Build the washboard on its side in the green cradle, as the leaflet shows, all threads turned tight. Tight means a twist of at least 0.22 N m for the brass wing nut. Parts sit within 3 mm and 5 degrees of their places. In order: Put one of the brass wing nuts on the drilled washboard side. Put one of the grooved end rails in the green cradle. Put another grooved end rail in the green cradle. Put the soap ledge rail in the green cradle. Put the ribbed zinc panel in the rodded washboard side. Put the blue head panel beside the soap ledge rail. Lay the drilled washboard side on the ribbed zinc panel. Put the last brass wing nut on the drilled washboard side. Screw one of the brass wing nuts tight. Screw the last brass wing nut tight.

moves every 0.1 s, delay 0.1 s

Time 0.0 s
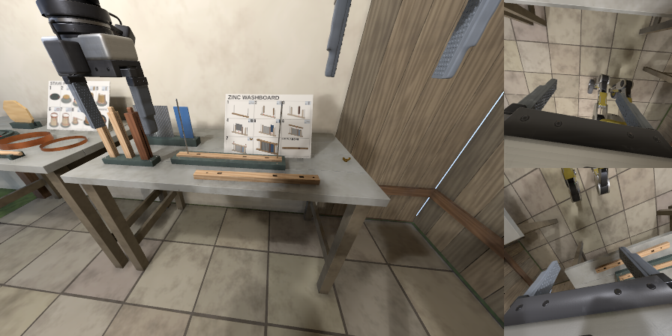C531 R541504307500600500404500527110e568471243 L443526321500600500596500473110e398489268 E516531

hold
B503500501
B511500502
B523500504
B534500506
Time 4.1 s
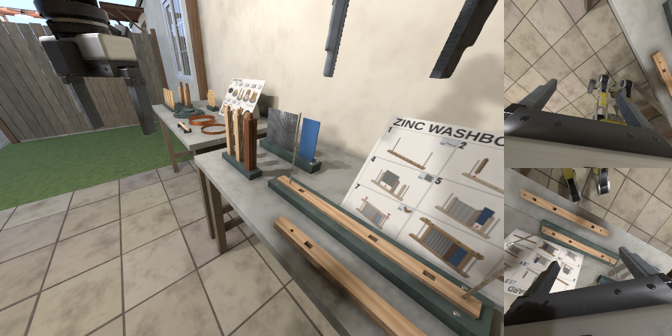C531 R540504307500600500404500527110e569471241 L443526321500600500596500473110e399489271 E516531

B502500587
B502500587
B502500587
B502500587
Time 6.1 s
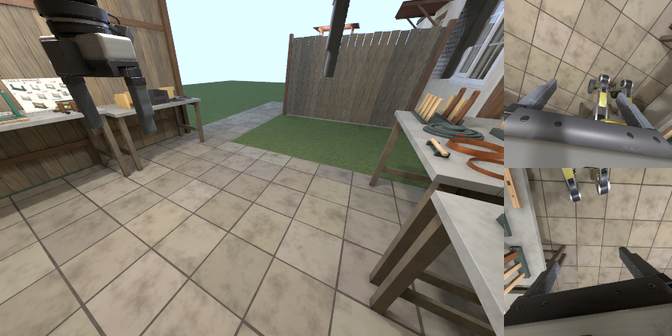C531 R541504307500600500404500527110e568471242 L443526321500600500596500473110e398489269 E516531

B501500535
B500500530
B500500525
B500500519
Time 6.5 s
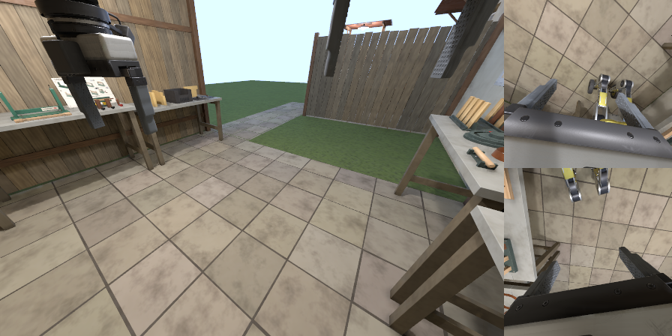C531 R541504307500600500404500527110e568471243 L443526321500600500596500473110e398489269 E516531

R501500500 L501500500 B501500514
B500500508
hold
hold
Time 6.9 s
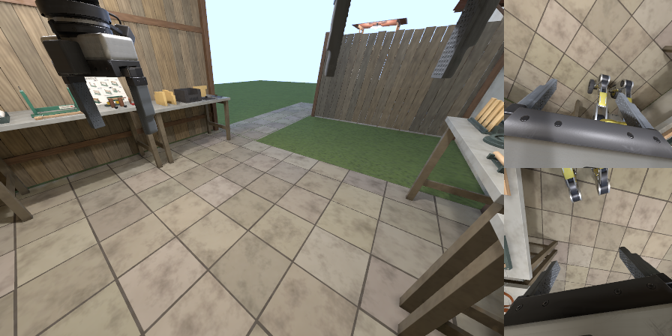C531 R541504307500600500404500527110e568471243 L443526321500600500596500473110e398489268 E516531

hold
hold
hold
E497500
E483501
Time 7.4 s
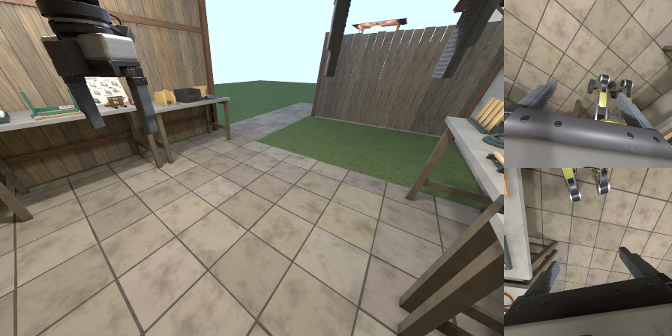C531 R541504307500600500404500527110e568471243 L443526321500600500596500473110e398489268 E516531

E459502
E429503
E399503
E372504
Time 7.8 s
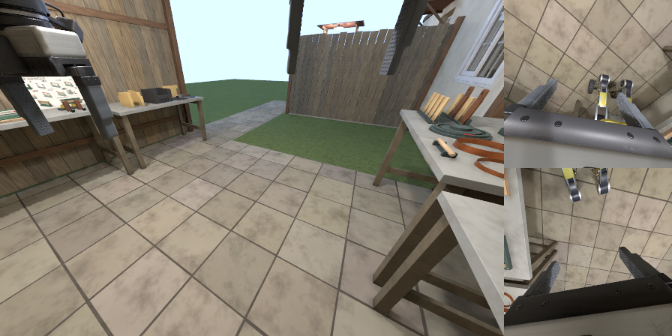C531 R524504313500600500400500508110e563471256 L426526308500600500600500492110e391488248 E505531

E352505
E340506
E335506
E338506
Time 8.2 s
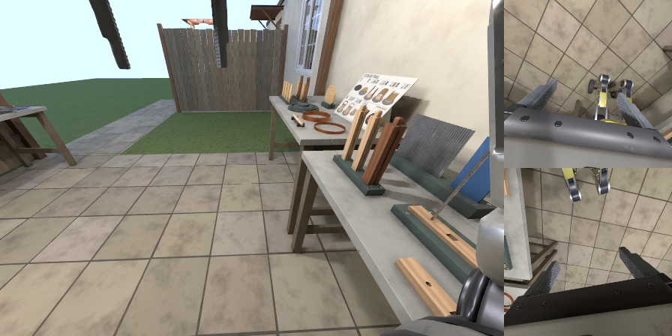C532 R468503310500600500415500448110e533470287 L391525249500600500586500552110e399488179 E469533

E350505
E368505
E394504
E424503
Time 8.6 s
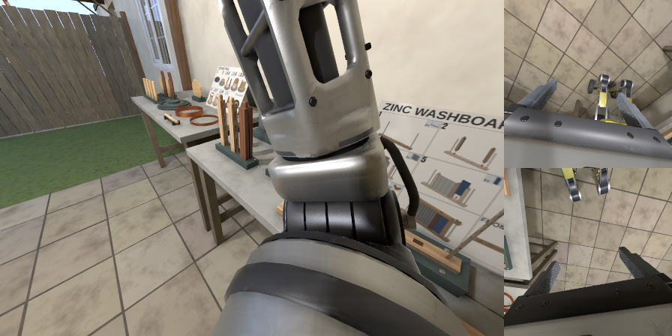C534 R424503274500600500462500407110e490470294 L399524179500600500538500592110e446487128 E432534

E456501
hold
hold
hold
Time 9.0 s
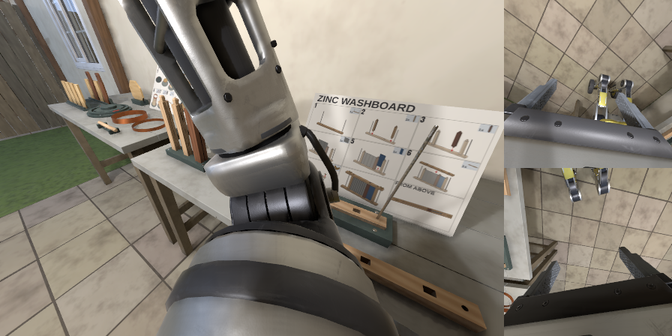C534 R416503258500600500482500402110e476469291 L410524159500600500518500598110e467487119 E420534

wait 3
B499500499
B496500492
B490500480
B483501466
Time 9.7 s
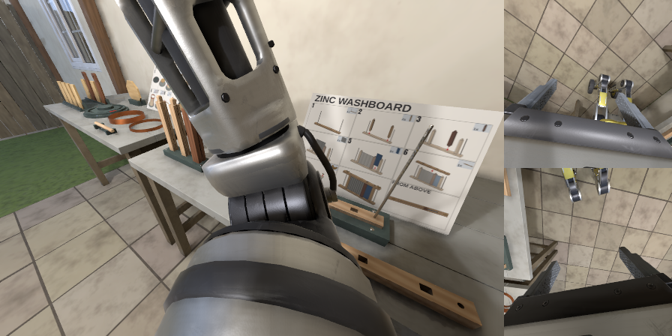C534 R415503258500600500482500402110e476469291 L410524159500600500518500598110e467487119 E420534

L501499501 B477501453
R501500501 L500500501 B471501443
B467502434
R501499501 B464502428
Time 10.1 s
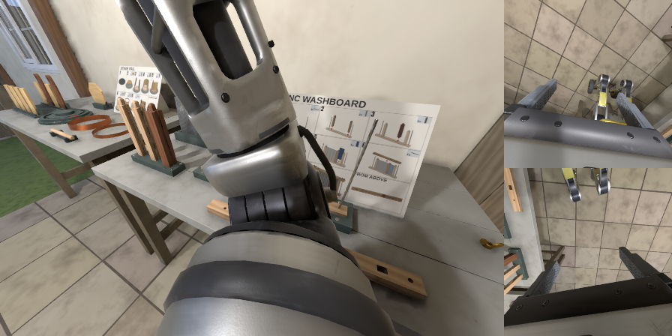C534 R415503258500600500482500402110e476469291 L410524159500600500518500598110e467487119 E420534

B462503425
B462503424
B463503426
L500500500 B465502430
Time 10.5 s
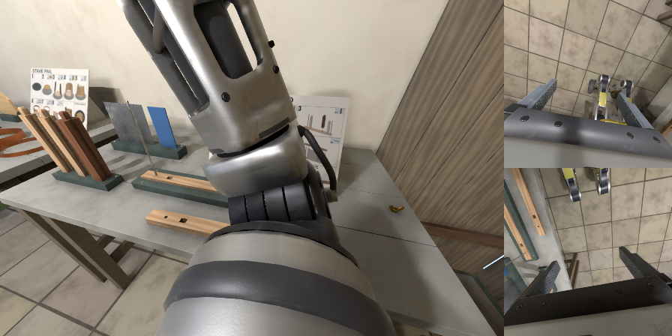C534 R416502258500600500482500402110e480469292 L410524159500600500518500598110e466487120 E420534

B469502437
B473501445
B479501456
B485501469
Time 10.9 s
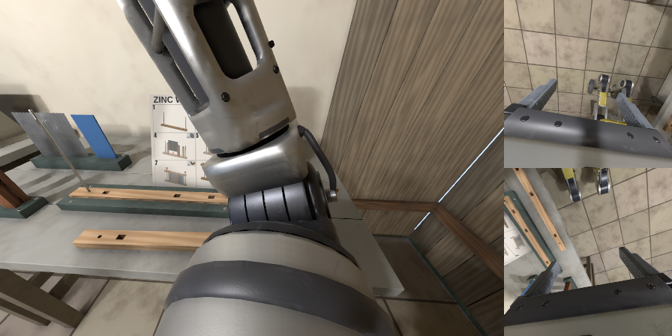C534 R416502258499600500482500402110e476469291 L410524160500600500518500598110e467487119 E420534

R499501499 L500500499 B492500483
R499501498 L500501498
hold
hold
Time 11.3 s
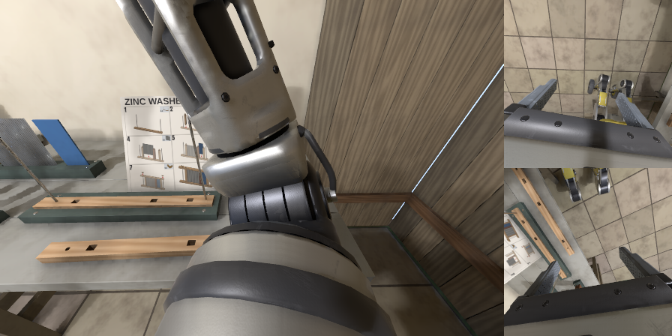C534 R415503258499600500482500402110e476469291 L410524159500600500518500598110e467487119 E420534

hold
L500499500
hold
hold
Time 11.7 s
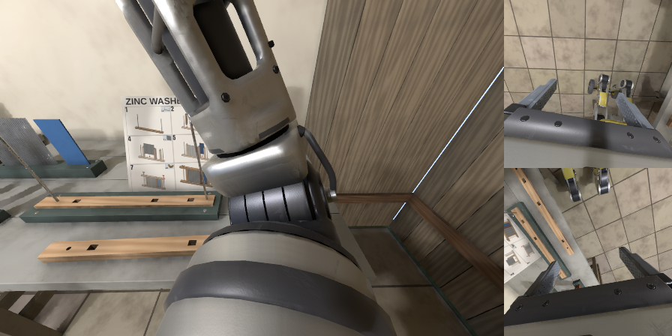C534 R415503258500600500482500402110e476469291 L410524159500600500518500598110e467487119 E420534

hold
R498496507496501501500e499503512
R496491515491501502500e498507527
R494485527485502504500e498512542
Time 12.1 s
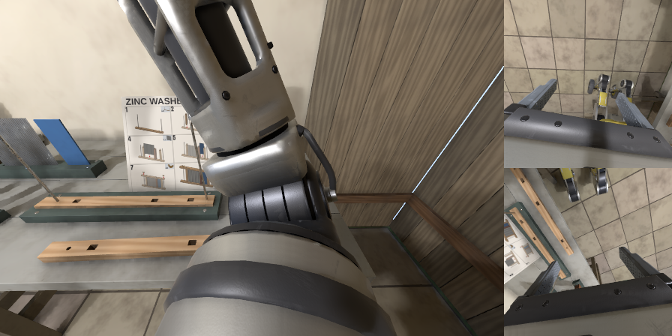C534 R415501261498600494481493402110e475471296 L410524159500600500518500598110e467487119 E420534

R493481536481503505500
R497481543478503506500
R502482545478503507500
R508484545479504507500
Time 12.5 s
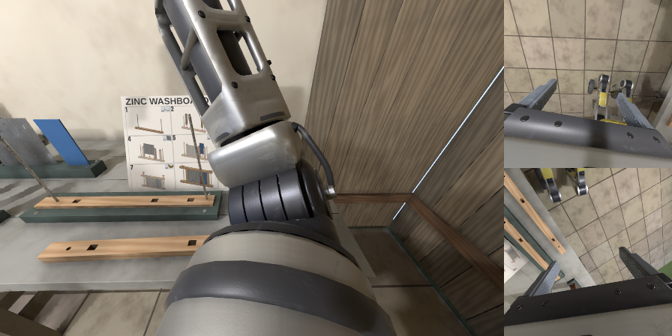C534 R413494275490594468479466408110e477476311 L410524159500600500518500598110e467487119 E420534

R513485545480504508500
R518486545481505509500
R521486544483506510500e530532541
R523485542484508512500e530535538
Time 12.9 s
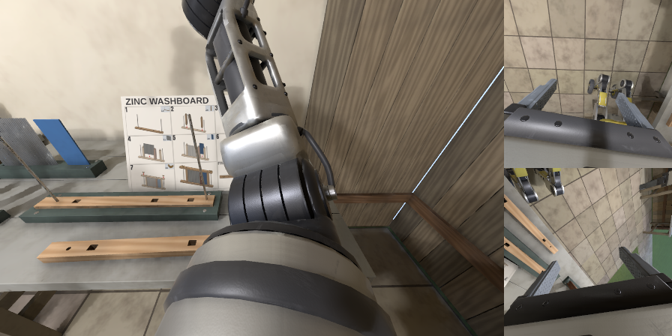C534 R419487295476579443479439424110e488485331 L410524159500600500518500598110e467487118 E420534

R524485542485509513500e531538533
R525483543486512514500e529540528
R524482544487514514497e525541523
R523482545487516514500e522539518
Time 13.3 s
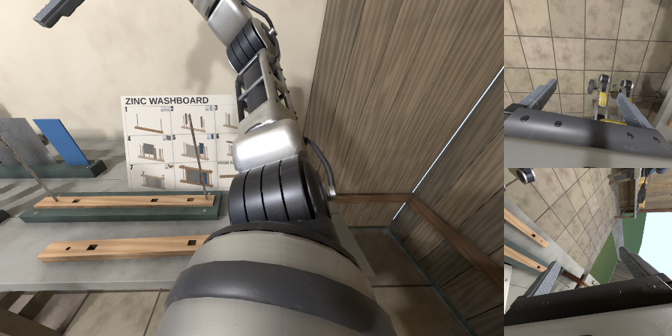C534 R431479315449555434484418445107e504506348 L410524159500600500518500598110e467487119 E420534

R521482546486518514460e522536514
R520482548486519514460e521533510
R520484549486519513477e519529507
R519487551485519511500e518528504
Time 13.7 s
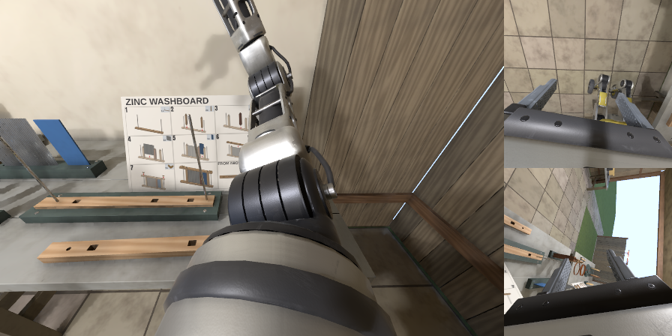C534 R439473333426532441489407464055e511517352 L410524159500600500518500598110e467487119 E420534

R519488552484519510500e515524503
R520491552484519509500
R520494553483518508500
R520497553483517508500
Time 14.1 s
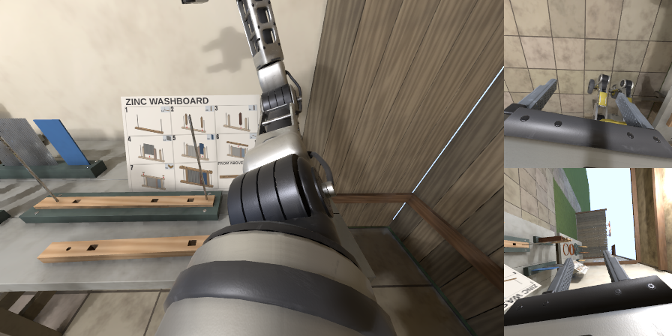C534 R448469356409508460496401489055e518528354 L410524159500600500518500598110e467487119 E420534

R520501553483517507500
R520506553482517506500
R521510553482516505500
R521514552482515504500
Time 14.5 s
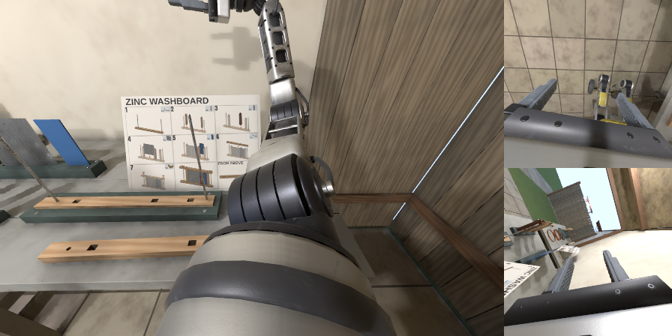C534 R456470379402491484507401515055e523536353 L410524159500600500518500598110e467487119 E420534

R520517550481514504500
R520521548481514503500
R520525547481514502500
R519530545480513502500e507514497
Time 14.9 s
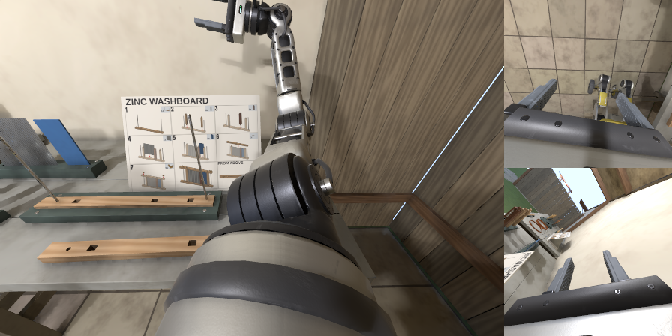C534 R465478400402485509517410539055e528542352 L410524159500600500518500598110e467487118 E420534

R518534543480512501500
R516538539480511500500
R515541536479510500500
R514545532478509499500
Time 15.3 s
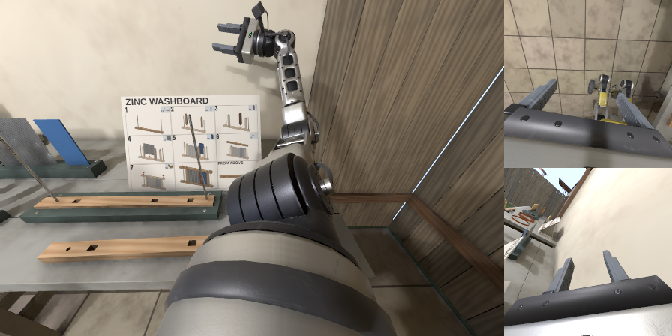C534 R473493418405489529527425561055e531548350 L410524159500600500518500598110e467487119 E420534

R512549527478508498500e507511496
R509552521478507497500
R507554516478506497500
R504556510477504496500
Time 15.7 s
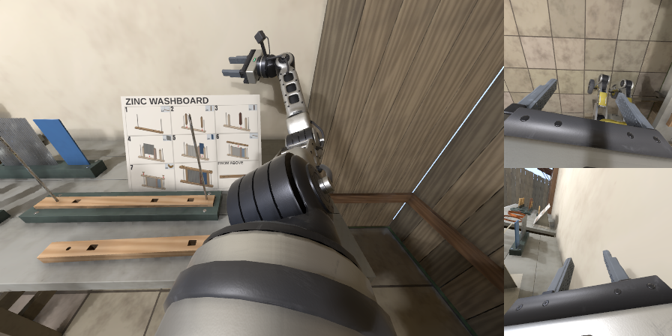C534 R477514429409504541533448579055e535553348 L410524159500600500518500598110e467487118 E420534

R502557504477502495500e508509494
R499557496477501494500e508509494
R497556490477500494500e509509493
R495552485478499494500e508507494
